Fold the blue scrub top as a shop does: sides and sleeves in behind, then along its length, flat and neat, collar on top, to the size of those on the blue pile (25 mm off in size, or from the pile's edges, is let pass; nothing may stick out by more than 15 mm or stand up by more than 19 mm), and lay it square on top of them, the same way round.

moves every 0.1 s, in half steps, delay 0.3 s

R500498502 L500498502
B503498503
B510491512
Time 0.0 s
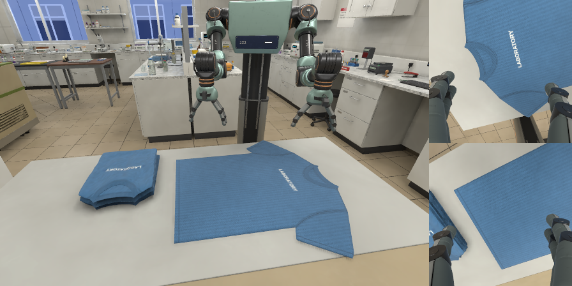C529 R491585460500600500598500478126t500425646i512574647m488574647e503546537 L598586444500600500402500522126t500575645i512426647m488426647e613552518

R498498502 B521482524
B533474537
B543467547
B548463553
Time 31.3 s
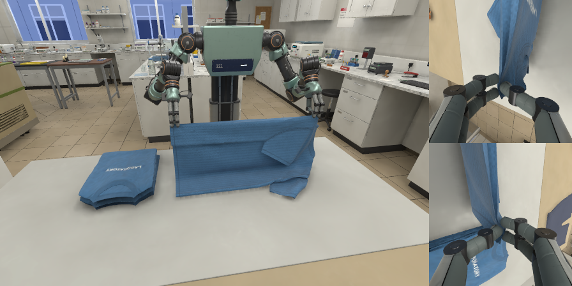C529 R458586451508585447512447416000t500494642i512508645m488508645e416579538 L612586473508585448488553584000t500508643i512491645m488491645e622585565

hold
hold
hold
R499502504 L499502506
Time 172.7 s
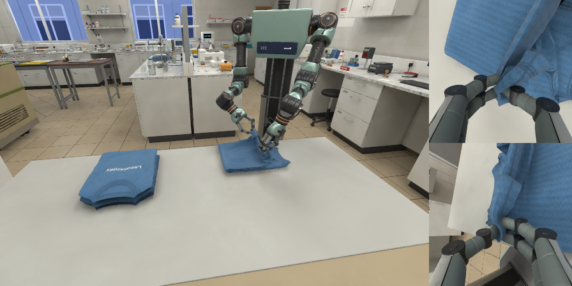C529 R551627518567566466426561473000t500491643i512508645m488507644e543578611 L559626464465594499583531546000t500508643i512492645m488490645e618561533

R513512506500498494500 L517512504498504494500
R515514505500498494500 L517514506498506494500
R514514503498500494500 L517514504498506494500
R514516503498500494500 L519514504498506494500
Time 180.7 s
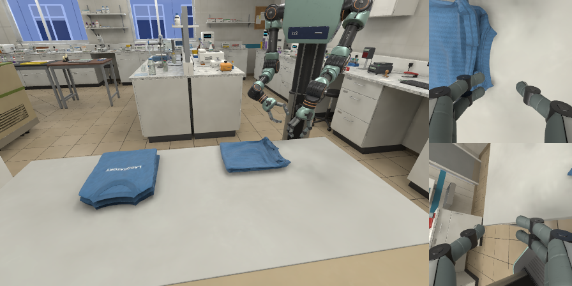C529 R603618547570555454432571481045t500468646i512530647m488530646e603559638 L604619491480598500597520516045t500532646i512469647m488469647e666545553

B481557452
B480562448
B479567444
B479568443
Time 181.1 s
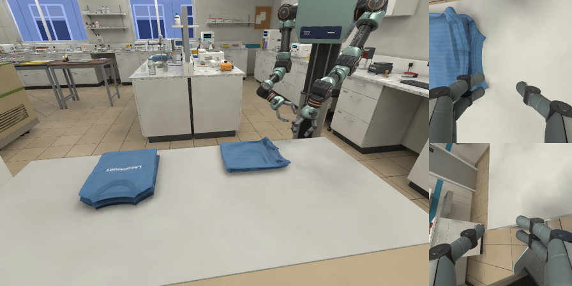C529 R615617548564555447430571489045t500468646i512530647m488530646e623559639 L610619493479598502598521505045t500532646i512469647m488469647e677545547

B478572440
B478572440
B477572440
B477572440
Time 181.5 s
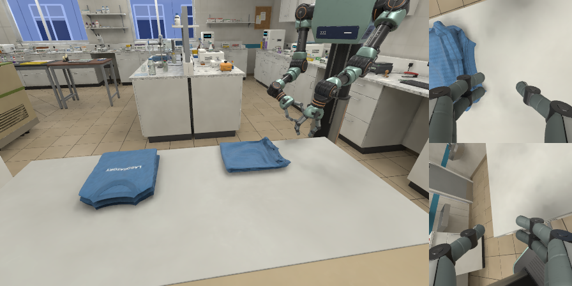C529 R628617548556555438429571499045t500468646i512530647m488530646e651559636 L615619494480598506597520490045t500532646i512469647m488469647e690545537

B478570441
B480566445
B481561449
R499500502 B481556453
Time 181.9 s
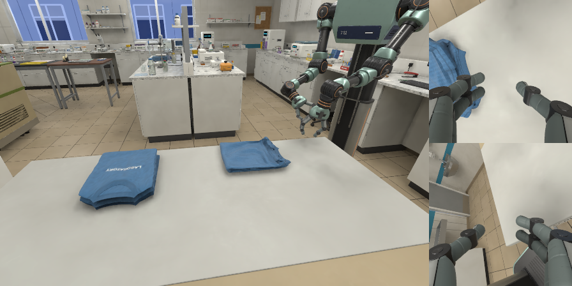C529 R644617545544555429430571512045t500468646i512530647m488530646e681559628 L622619494481598509594520474045t500532646i512469647m488469647e703545524

B483550458
B485544462
B487539467
B489531474
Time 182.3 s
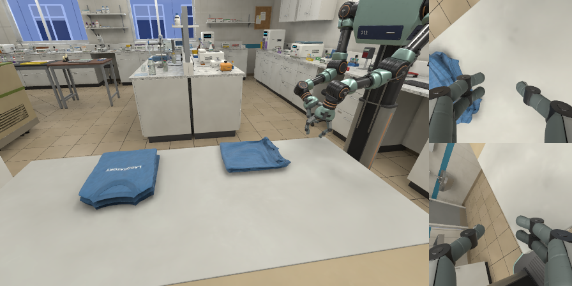C529 R657617540533555424433570522045t500468646i512530647m488530646e705559617 L628619493483598512589521460045t500532646i512469647m488469647e712545511

B492523481
B495514487
B498507494
B503507496
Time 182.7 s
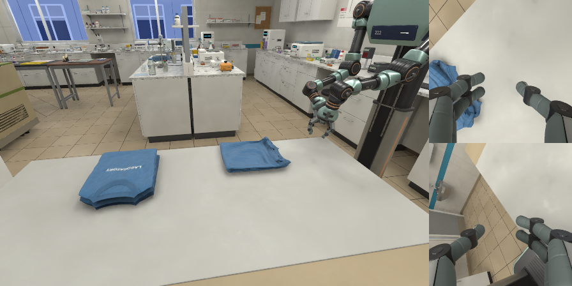C529 R665617536525555421435570528045t500468646i512530647m488530646e720559608 L631619492484598514585521452045t500532646i512469647m488469647e716545502

B509516493
B517530486
B523542481
B528552476
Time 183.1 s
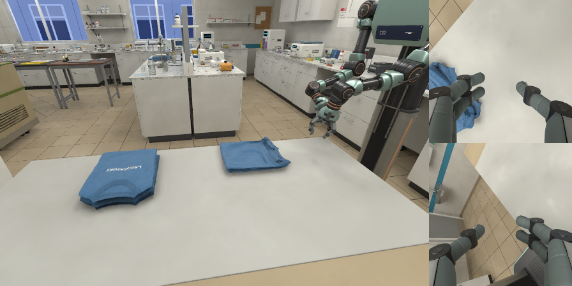C529 R666617535523555420436571530045t500468646i512530647m488530646e724559605 L632619492484598514584521449045t500532646i512469647m488469647e717545499

B530555475
B530555474
B529552475
B525544479
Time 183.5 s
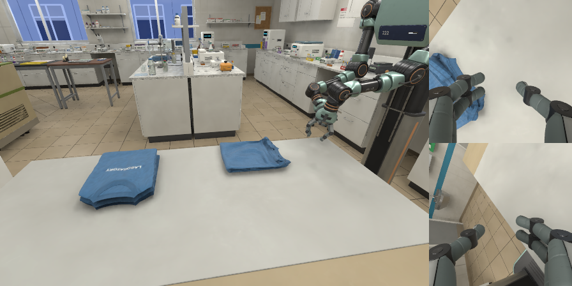C529 R661617523519555419437571533045t500468646i512530647m488530646e722559590 L624619482485598514581520445045t500532646i512469647m488469647e710545484

B520535483
B513523489
B505510495
hold
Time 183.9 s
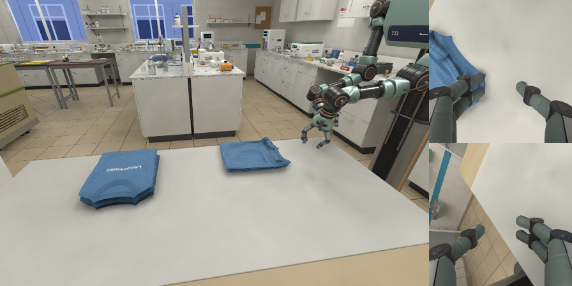C529 R652617505514556418440571538045t500468646i512530647m488530646e718559569 L613619467486598516577521440045t500532646i512469647m488469647e699545465

hold
hold
hold
hold
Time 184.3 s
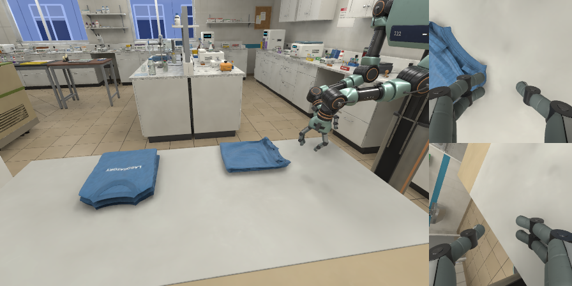C529 R650617501512556418441571539045t500468646i512530647m488530646e717559564 L609619463487598516576521438045t500532646i512469647m488469647e696545460

hold
hold
hold
hold
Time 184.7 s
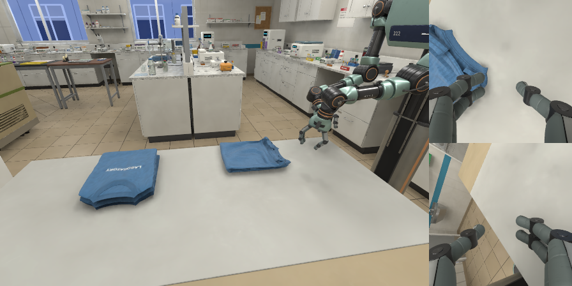C529 R650617502512555417441571538045t500468646i512530647m488530646e717559564 L610619465486598516576520438045t500532646i512469647m488469647e695545460

hold
B504500500
B514499499
B524499499
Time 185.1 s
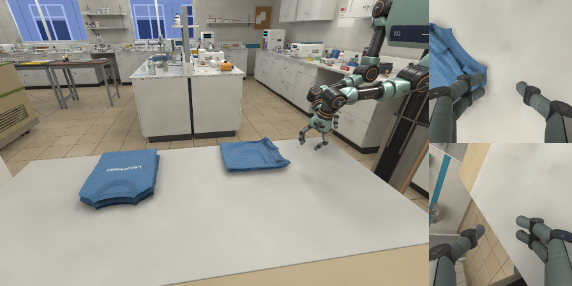C529 R650617502512555418441571539045t500468646i512530647m488530646e717559564 L610619464486598516576521438045t500532646i512469647m488469647e696545459

B527499499
B519499499
hold
hold
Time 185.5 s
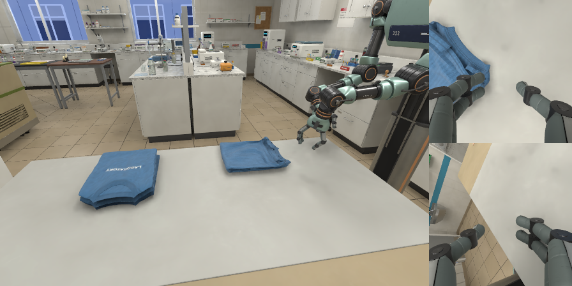C529 R646617501512555417440570539045t500468646i512530647m488530646e712559563 L606618464486598516576521438045t500532646i512469647m488469647e690545459

hold
hold
hold
hold
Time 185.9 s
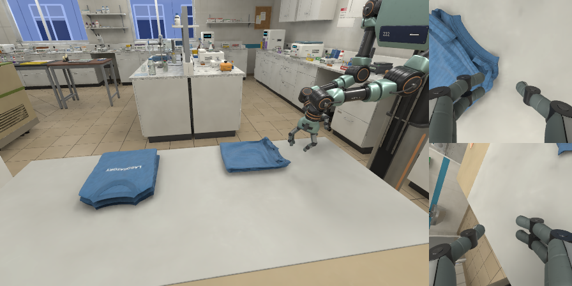C529 R638618501512555418441571539045t500468646i512530647m488530646e708559563 L598620464487598516576520438045t500532646i512469647m488469647e686545459

hold
hold
hold
hold
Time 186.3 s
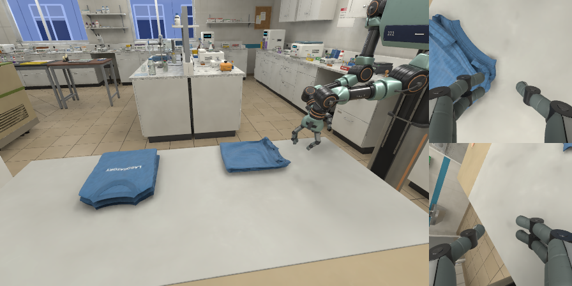C529 R641617501512555417441571539045t500468646i512530647m488530646e707559563 L600619464486598516576521438045t500532646i512469647m488469647e686545459

R500494502502498502500t500495500i500505500m500505500 L504494501500498500500t500505500i500495500m500495500
R489494504t500487500i500514500m500514500 L498494500t500513500i500487500m500487500
R482492507504496503500t500483500i500517500m500517500 L494492501500496498500t500517500i500483500m500483500
R480488510505494505500 L496490501500494498500i500487500
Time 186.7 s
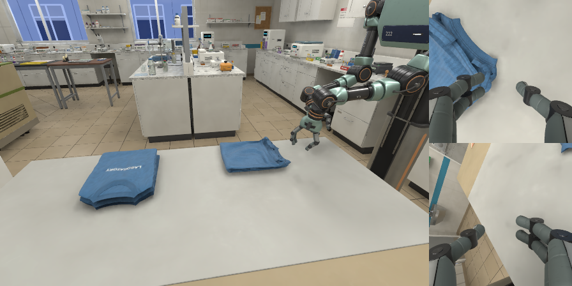C529 R640617501512555417441571539045t500468646i512530647m488530646e708559563 L600619464486598516576521438045t500532646i512469647m488469647e686545459

R475482511507492507500 L496484501500492498500
R471478513506490509500 L498480502502490498500
R466476516508488510500 L495476503503488496500
R460474517510486510500 L493474503503488496500
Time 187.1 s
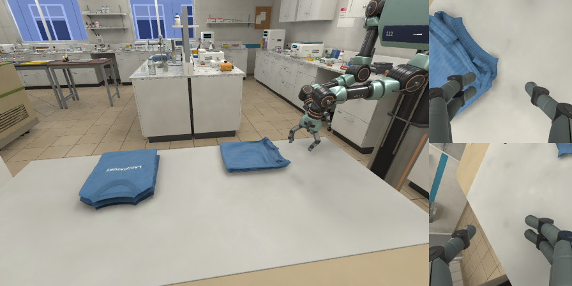C529 R637616503513558419438568539075t500453646i512545647m488545647e705558563 L599618464487598516578520440075t500547646i512455647m488455647e685544459

R454472517512484511500 L491474504501486496500
R451470519512484512500 L491474504501484494500
R451470519511484514500 L491472504503484494500
R453470519511482514500 L491468502503484496500
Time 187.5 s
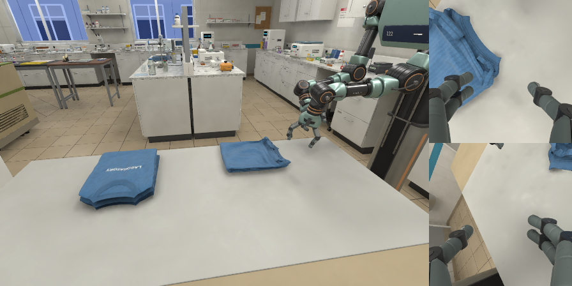C529 R630612506515563424431562537079t500451646i512548647m488547646e698557563 L598613464488598516583519447080t500549646i512452647m488452647e683543459

R456470516512482512500 L493470503503484496500
R455468514514484513500 L491470502501484494500
R457470512513484515500 L491472502501486494500
R455468512513482515500 L491470504503484494500
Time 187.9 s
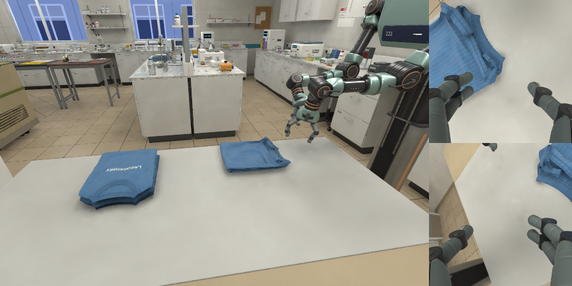C529 R620606510518571431421552533079t500451646i512548647m488547646e688554563 L595608465489598516589517457080t500549646i512452647m488452647e681541459

R457472512512482512500 L491470504503484496500
R457470510511484514500 L491470504503484496500
R461472511511484514500 L493472503503484494500
R462470509513484515500 L491470502503484494500
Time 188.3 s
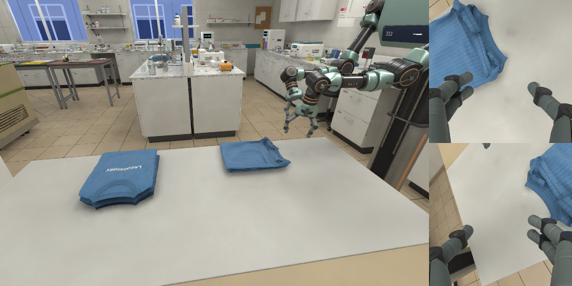C529 R610601513518578440413541527079t500451646i512548647m488547646e678550561 L593603466491598517593514467080t500549646i512452647m488452647e678539459

R460472506514484513500 L491470502501484496500
R460472504512484512500 L491470504501484496500
R462472505512482512500 L493472505503486494500
R464472505511482514500 L493472505503486494500
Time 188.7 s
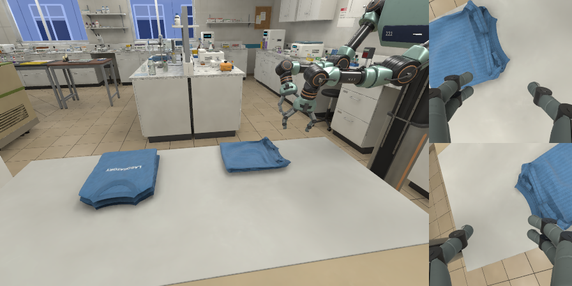C529 R601595515517585449407530519079t500451646i512548647m488547646e670544559 L591597466493598518597511478080t500549646i512452647m488452647e675536459

R465472503513484515500 L491470502503484496500
R465472501513484515500 L491470502503484496500
R467472500513484515500 L493470503503484494500
R467472500511484514500 L493472503501484494500
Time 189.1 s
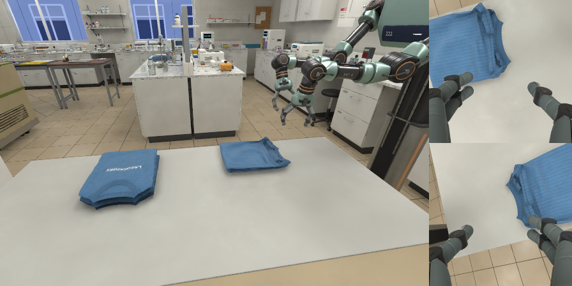C529 R593590516515590459403520509079t500451646i512548647m488547646e662538557 L588592467494598518599508489080t500549646i512452647m488452647e672533459

R471476501512484512500 L493472503501486496500
R471476501512484512500 L493474505503486496500
R476480497510486510500 L495476505503488496500
R482482497508490510500 L496480501501490496500
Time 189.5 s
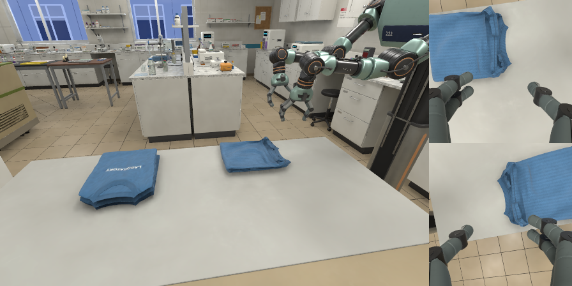C529 R585585517510594468401510500079t500451646i512548647m488547646e657532553 L586586468496598519600504501080t500549646i512452647m488452647e669529459

R486484497507492507500 L498482502500492498500
R490486500505492507500 L498484502500492498500
R492490500503494505500 L502488502502494498500
R496492499 L502492502
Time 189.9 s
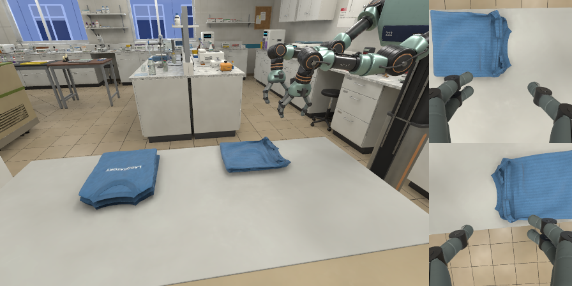C529 R579581516505597476401503490079t500451646i512548647m488547646e654526551 L584582468497598520600501510080t500549646i512452647m488452647e667526459

R500494500502498502500 L502496500500498500500
hold
hold
L504496501
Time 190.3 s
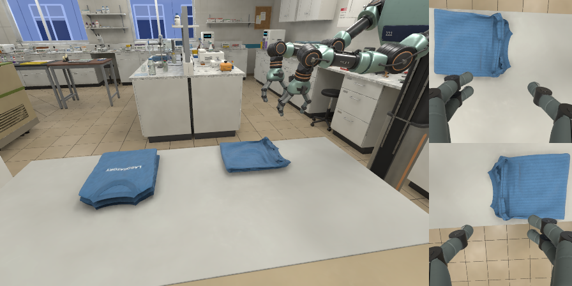C529 R576580516503598479401500486079t500451646i512548647m488547646e652523550 L583580469497598521599500514080t500549646i512452647m488452647e666525458

hold
hold
hold
R504498503
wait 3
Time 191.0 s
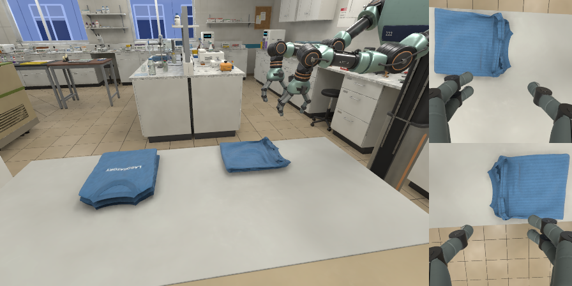C529 R576580516503598480401500486079t500451646i512548647m488547646e652524550 L583580469497598521599500514080t500549646i512452647m488452647e665524459

R504500501 L506500501
R504506501e496504501 L504508501e496504499
R504518501e496516501 L504518501e494514499
R504530501e496528501 L504530501e494526499
R504540501e494532501 L502538500e496534499
R504550501e494538501 L504550501e496538497
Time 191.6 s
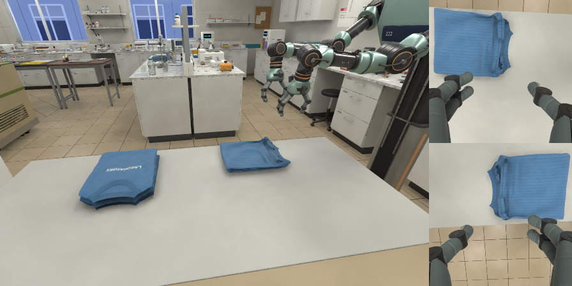C529 R576580516503598479401500486079t500451646i512548647m488547646e652524550 L583580469497598521599500514080t500549646i512452647m488452647e666525459

R504550501e494536501 L504550501e496536497
R504546501e494536501 L504546501e494536497
R504540501e494536501 L504540501e494536497
R504538501e494536501 L504540501e494536497
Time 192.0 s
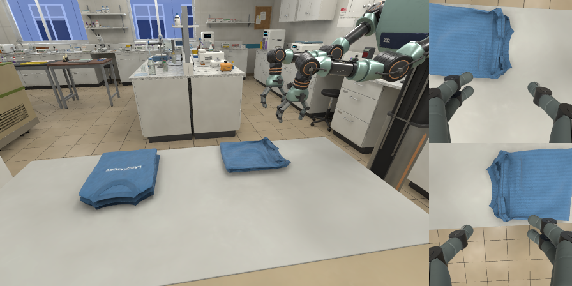C529 R577589516503598480401500486079t500451646i512548647m488547646e652532550 L583589469497598521599500514080t500549646i512452647m488452647e666533459

R504542501e494536501 L504542501e494538497
R502540500e494536501 L504540501e494536497
R502540500e494536501 L504540501e494536497
R504540501e494536501 L504542501e496538497
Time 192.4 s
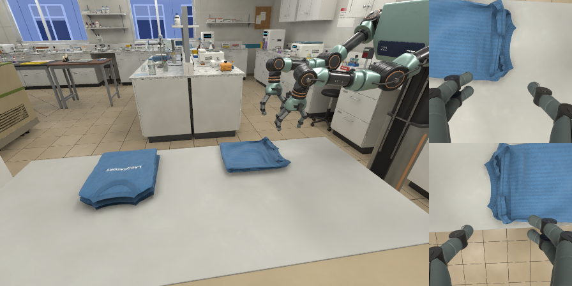C529 R577599516503598480401500486079t500451646i512548647m488547646e652541550 L583599469497598521599500514080t500549646i512452647m488452647e666542459

R504540501e496538501 L504540501e496538497
R504540501e496536501 L502538500e494536497
R504540501e496538501 L504540501e494536497
R504540501e496536501 L504540501e496536497
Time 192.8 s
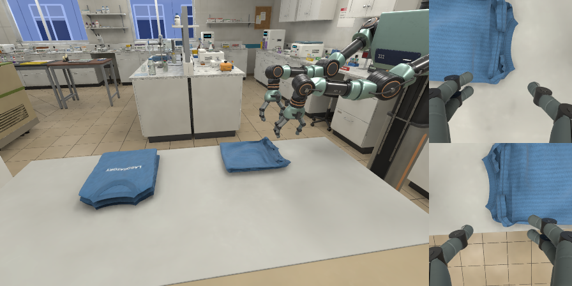C529 R576608516503598479401500486079t500451646i512548647m488547646e652550550 L583608469497598521599500514080t500549646i512452647m488452647e666551459

R504538501e496536501 L504540499e496536497
R504540501e494534501 L502540498e494536497
R504540501e494536501 L504538501e494536497
R502538500e494536501 L504536501e496536499
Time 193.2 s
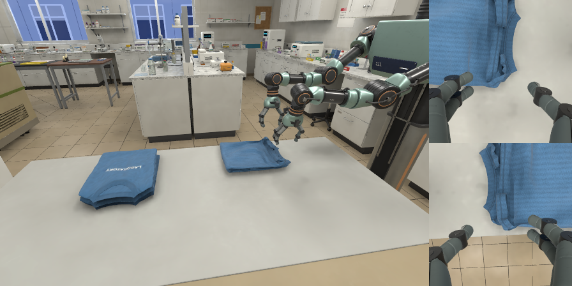C529 R577616516503598479401500486079t500451646i512548647m488547646e652559550 L583616469497598521599500514080t500549646i512452647m488452647e666560459

R502536500e496536501 L504538501e496538499
R504532501e496538501 L502534500e496538499
R504526501e496534501 L502526500e494532499
R504514501e496518501 L502512500e494518499
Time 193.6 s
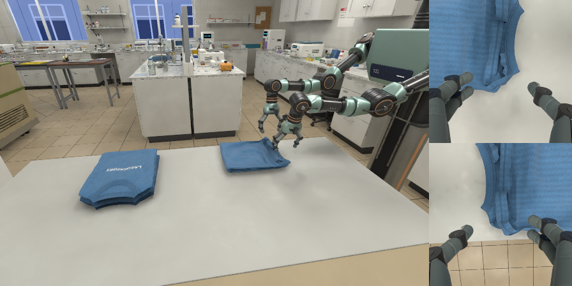C529 R577625516503598479401500486079t500451646i512548647m488547646e652567550 L583625469497598521599500514080t500549646i512452647m488452647e665568459

hold
L504498501
hold
hold
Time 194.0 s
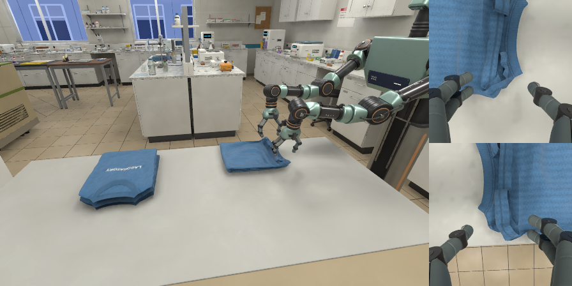C529 R576631516503598479401500486079t500451646i512548647m488547646e652575550 L583631469497598521599500514080t500549646i512452647m488452647e665576459

hold
R502504500 L502502500
R502508500 L502506500
R502514500 L500512500
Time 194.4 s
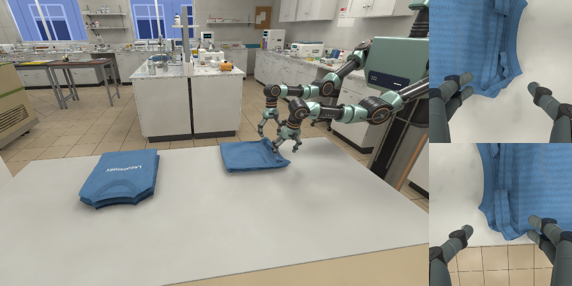C529 R577631516503598479401500486079t500451646i512548647m488547646e652575550 L584631469497598521599500514080t500549646i512452647m488452647e665576459

R500518500500502500500 L498518500
R498522498 L500520500
R498522498 L500522500
R498522498 L498522502
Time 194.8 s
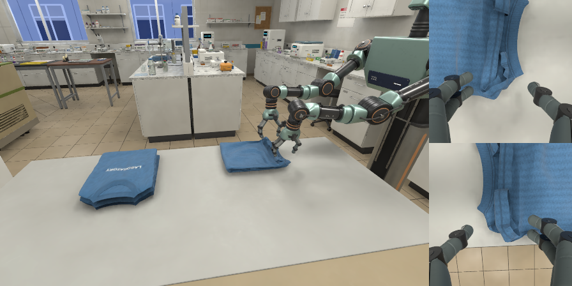C529 R576632516503598480401500486079t500451646i512548647m488547646e652575550 L583632469497598521599500514080t500549646i512452647m488452647e665575459

R498522498 L498520502
R500522498 L498520502
R500520498 L500520500
R502516500 L502514500
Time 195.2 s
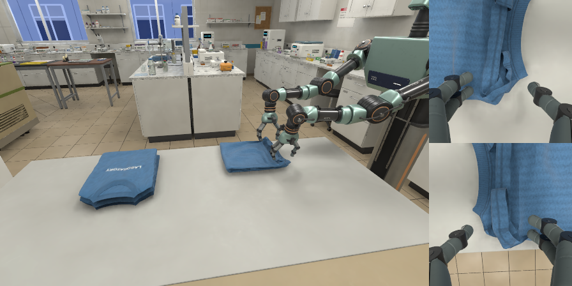C529 R575637516503598480401500486079t500451646i512548647m488547646e651572550 L582637469497598521599500514080t500549646i512452647m488452647e664573458

R502508500500500500500 L502508500
R508502502 L506504501
R510498502 L510500500
R516498503498500500500 L514498501
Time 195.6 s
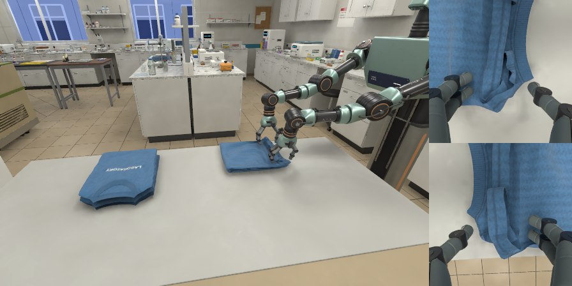C529 R575642515503598480401500486079t500451646i512548647m488547646e648568550 L581641469497598521599500514080t500549646i512452647m488452647e662571457

R518498503 L518496503502502500500
R522498504498500500500 L520498504
R524498505 L524500503502500500500
R526498505498500500500 L526500503
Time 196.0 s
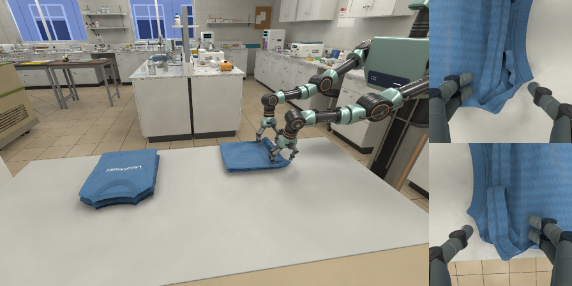C529 R575643515503598479401500486079t500451646i512548647m488548646e649570550 L582642469497598521599500514080t500549646i512452647m488452647e663572458

R526500505 L526498503502500500500
R526500505498500500500 L524498505
R525500507498500500500 L524498503502500500500
R523498507 L524498503
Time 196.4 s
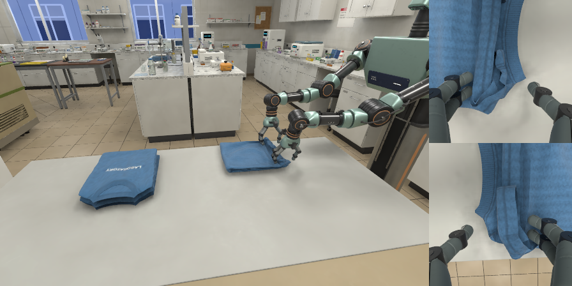C529 R579643516503597478401500486080t500451646i512548647m488548646e654578551 L586643470497598522599500514080t500549646i512452647m488452647e668579459

R524498505498500500500 L524500503502500498500
R524498505 L524498503
R524500505498500500500 L524498503502500500500
R522500504498500500500 L524500503502500500500
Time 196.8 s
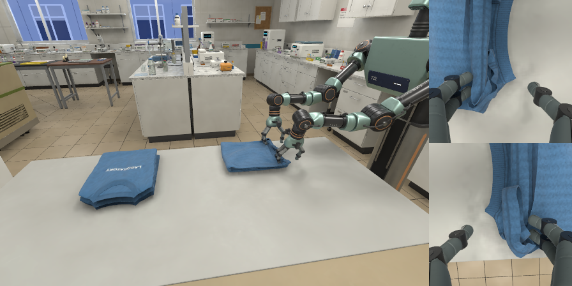C529 R584643517503597477401500486080t500451646i512548647m488548646e659584551 L590642470496597523599500514080t500549646i512452647m488452647e672584460

R522500504 L522500504502500500500m500501500
R522500504 L520500504502500500500
R518498503498500500500 L518498503
R514498503 L514498501
